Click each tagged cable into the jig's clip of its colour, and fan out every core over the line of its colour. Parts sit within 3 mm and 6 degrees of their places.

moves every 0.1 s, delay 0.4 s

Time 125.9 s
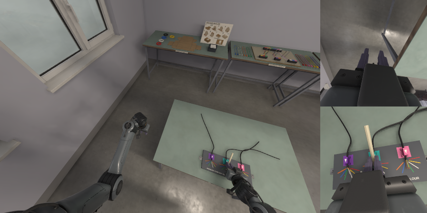C554 R616704282521570568595501470008e623608178 L468701336500600500595500468030e443649252

R508499500500487498500
R508499500500490498500
R508499500
hold
hold
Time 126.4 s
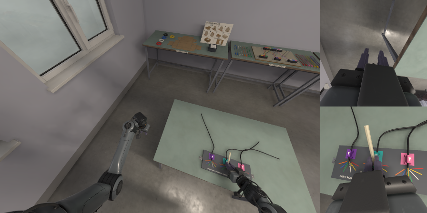C554 R615704282501571571600502496008e625604177 L468701336500600500595500468030e443649252

R510499501500500497500
R512499501
R511499501
hold
hold
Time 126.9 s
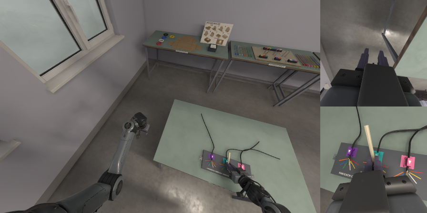C554 R615704282497571571600502503008e625603178 L468701336500600500595500468030e443649252

R504497500500504498500
R501495500500510498500
R495495502500517499500
R489496503500522500500
R490497503500519500500
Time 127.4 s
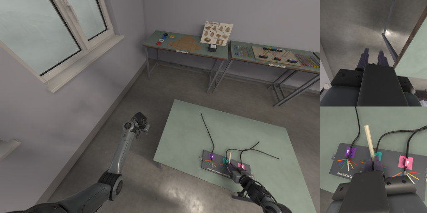C554 R617704282498571571600501502008e625603178 L468701336500600500595500468030e443649252

R495499502500513500500
R499501501500507500500
R500503501
R500504500
R500503500
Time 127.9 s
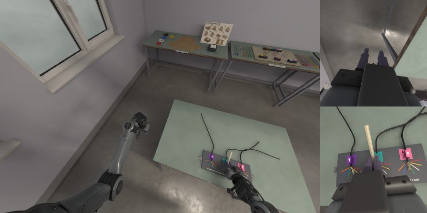C554 R614702283521571567596500471008e623607177 L468701336500600500595500468030e443649252

hold
R501500499
R504500497
R507500495
R510500494500500499500
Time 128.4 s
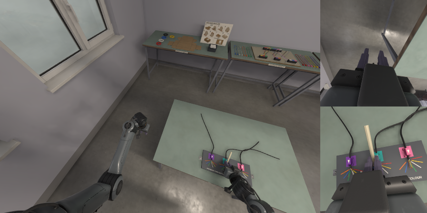C554 R614704283523571566594500467008e622609178 L468701336500600500595500468030e442649252

R512500494
hold
R506501498
hold
hold
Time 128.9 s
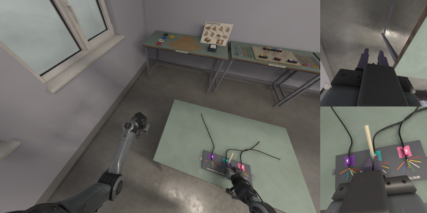C554 R615703282523571567594501467008e623608177 L468701336500600500595500468030e443649252

hold
hold
hold
R502500499
R499501500
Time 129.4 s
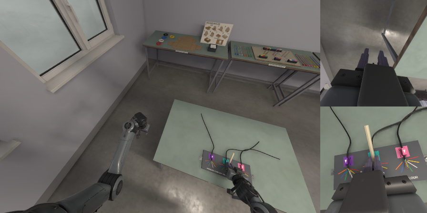C554 R616703282522571567594501467008e623607177 L468701336500600500595500468030e443649252

R499502500
R499503500
hold
R499501501
R498500502500504500500
R497500502500508500500e498505505
R496500501500513500500
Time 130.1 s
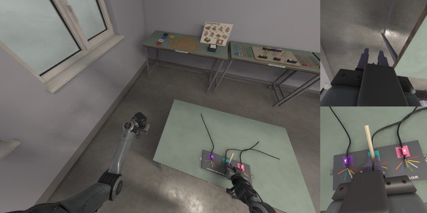C554 R616704282523571567594500467008e622608177 L468701336500600500595500468030e442649252

R496500502501517501500
R496500503501518502500
R495500503501518502500
R495500504502519502500
R495500504502519501500
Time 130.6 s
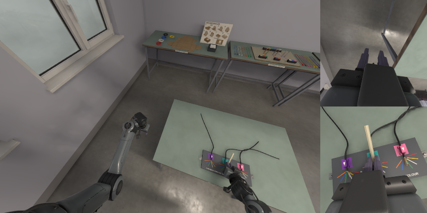C554 R616704282532571563590498456008e621611179 L468701336500600500595500468030e442649252

R496500505502519501500
R496500506502518502500
R497500506502515501500
R497500506502512501500
R497500506502507501500
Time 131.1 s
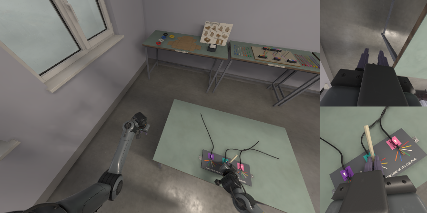C554 R617704281552571548569498428008e616619183 L468701336500600500595500468030e442649252

R497500505
hold
hold
R497500507
R497500508
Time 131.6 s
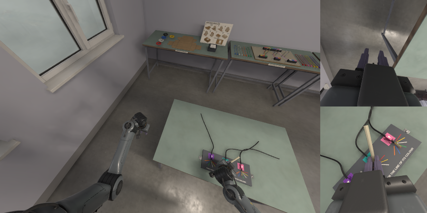C554 R617704282562571534550498413008e611626188 L468701336500600500595500468030e442649252

R497500508
hold
hold
hold
R497500506
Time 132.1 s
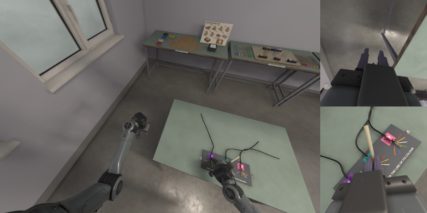C554 R617704282562571534550498413008e610626188 L468701336500600500595500468030e442649252

R497500507
hold
hold
R498497503502495501500e506493496
R499495501502489501500
R503495499501479500500
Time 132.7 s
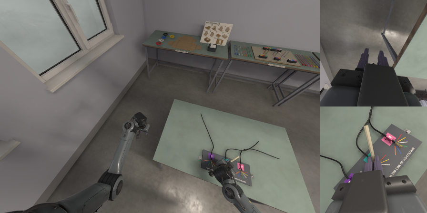C554 R616704283562571534550498413008e610626189 L468701336500600500595500468030e442649252

R503497497500470500500
R502498496500466501500
R501498498500467501500
R500499498500474500500e514475491
R500500498500483500500
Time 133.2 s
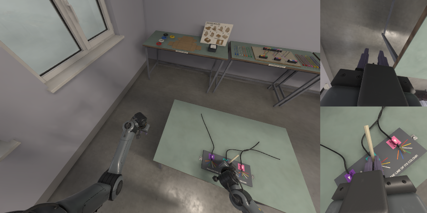C554 R617703283552570548569499427008e615621184 L468701336500600500595500468030e442649252

R500502499500491500500
R500504499
R500504500
R499504500
hold
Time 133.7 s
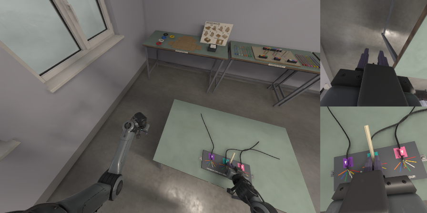C554 R617702282524571567594500466008e623607177 L468701336500600500595500468030e443649252

R499501500
R497500501500501500500
R494500502500503500500
R494500502500509501500
R494500503501515502500
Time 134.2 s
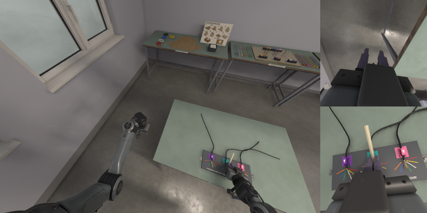C554 R617704281523571567595500467008e623608177 L468701336500600500595500468030e443649252

R495500504501518501500
R496500504501517501500
R496500504501515501500
R497500504501511501500
R496500504501506501500
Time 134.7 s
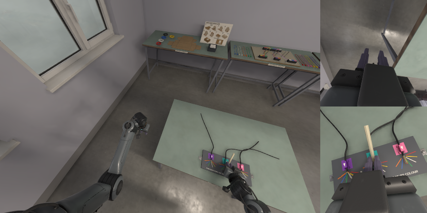C554 R616704282534571562588499452008e621611178 L468701336500600500595500468030e442649252

hold
hold
hold
R497500504
hold
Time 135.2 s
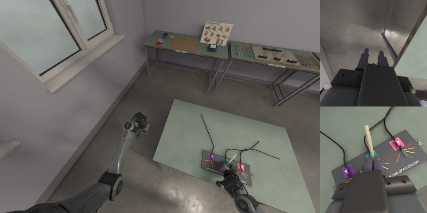C554 R616704282546571553577499436008e617617181 L468701336500600500595500468030e442649252

R497500504
hold
R498498502501496501500
R501496500501492501500
R511496495501490500500
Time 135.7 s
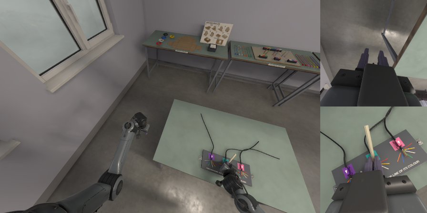C554 R616704282546571553577499436008e617618181 L468701336500600500595500468030e442649252

R522497490500489500500
R529498488500489500500e513474490
R532498489500489500500
R531498489500490500500
R529498488500490501500
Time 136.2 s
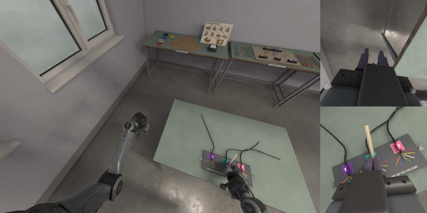C554 R617703282540571558583500444008e620614178 L468701336500600500595500468030e443649252

R524499490500492500500
R519500493500494500500
R510503496
R504505499500499500500
hold
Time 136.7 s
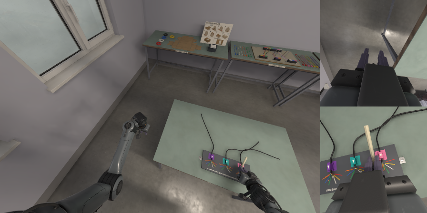C554 R635701275526571566593500463008e625601173 L468701336500600500595500468030e442649252

hold
hold
hold
hold
hold
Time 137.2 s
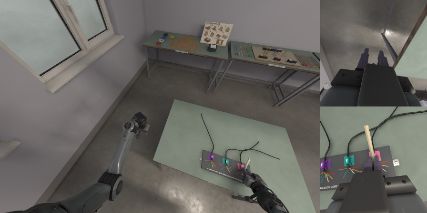C554 R639703273523571567594500467008e626600173 L468701336500600500595500468030e442649252

hold
hold
hold
R500502500
R500503500
R499503500
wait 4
R499501501500504500500
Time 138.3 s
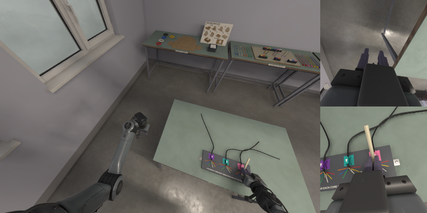C554 R639704273523571567594500467008e625601173 L468701336500600500595500468030e442649252

R498501502500508500500
R498501503501512500500
R498500503501516501500
R497501503501517501500
R498501503501517500500
R498501504502517500500
R498501504502517501500e495513509
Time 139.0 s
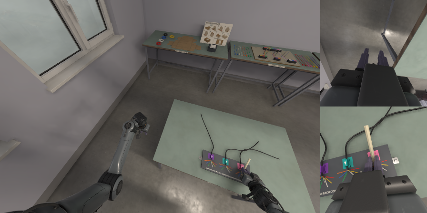C554 R639704273531571563590499457008e624602173 L468701336500600500595500468030e442649252

R498501505501514501500
R499501505501510500500
R499501504501506500500
hold
hold
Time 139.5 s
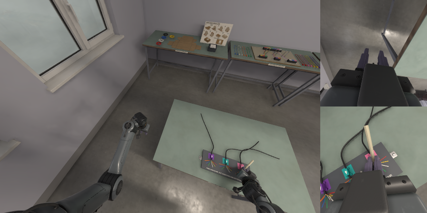C554 R639704273550571550572499430008e622608176 L468701336500600500595500468030e442649252

hold
R498501504
R498501505
R498501505
hold
R499499502502496500500
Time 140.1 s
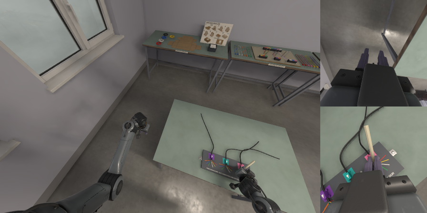C554 R639704274554571545565499424008e621610178 L468701336500600500595500468030e442649252

R499497501502491500500
R500496499501483500500
R502496498500476500500
R502497497500474500500
R502498498500476500500
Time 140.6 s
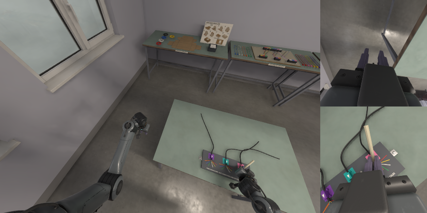C554 R639704274553571547566499425008e621610177 L468701336500600500595500468030e442649252

R501499499500482500500
R500500500500489501500
R500502500
R500503500500499500500
R499504500
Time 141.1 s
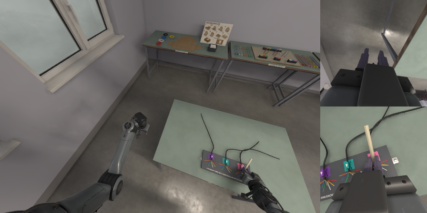C554 R639702274530570564591500458008e625601173 L468701336500600500595500468030e443649252

R500503500
R500502500
hold
R498500501500503500500
R496500502500507500500
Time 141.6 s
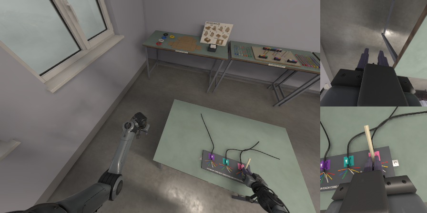C554 R639703273523571567594500467008e625600173 L468701336500600500595500468030e442649252

R494501504500507500500
R492501504501506501500
R492501504501504502500
R493501504
hold
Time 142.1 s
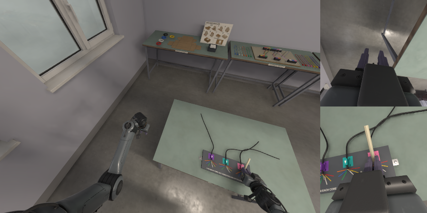C554 R640703273527571565593499462008e625601173 L468701336500600500595500468030e442649252

hold
R497499501501495502500
R499497500501490502500
R503496498501492501500
R507496497500496500500
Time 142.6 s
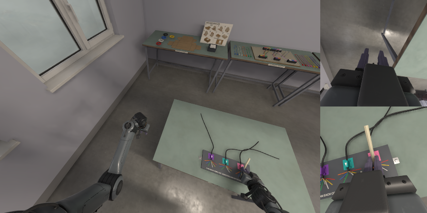C554 R639704274532571563590498457008e624603174 L468701336500600500595500468030e442649252

R505499498
R502503500
R499504500
R499503500
hold
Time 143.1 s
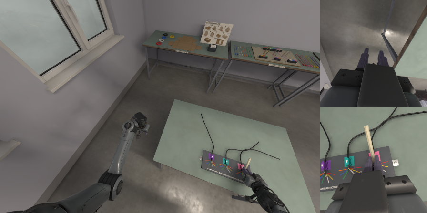C554 R640702273523571567594500467008e626599172 L468701336500600500595500468030e442649252

R499501500
R498501501
R496501501
R494501501
R494502501
